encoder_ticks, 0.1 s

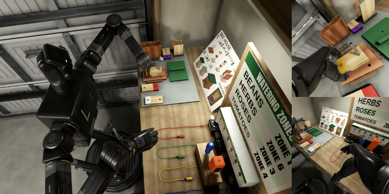R joints 97 72 -66 124 -72 65 -137, 367 -165 257, -19 46 -87, 92 39 0, 96, tips 15 -12 123, 21 106 124, 4 106 125, -13 107 122, -28 104 102. L joints 124 65 -131 125 76 -105 153, 351 393 69, 2 -1 -100, 13 -99 2, 68, tips 15 -5 124, 23 -88 125, 6 -89 125, -10 -40 66, -22 -39 59. Torso joints 285. Base. Camera 486 -492 1015, -12 57 -81, 99 7 -9
3149,2865,1294,3462,1226,2791,493,96,15,-12,123,21,106,124,4,106,125,-13,107,122,-28,104,102,3460,2787,558,3465,2918,856,3788,68,15,-5,124,23,-88,125,6,-89,125,-10,-40,66,-22,-39,59,285,0,0,2048

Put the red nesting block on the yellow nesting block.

3151,2865,1295,3462,1228,2793,494,96,15,-12,123,21,106,124,4,106,125,-13,107,122,-28,104,102,3538,2789,563,3465,2970,814,3755,68,15,-5,124,23,-88,125,6,-90,125,-10,-40,66,-21,-40,59,284,0,0,2048
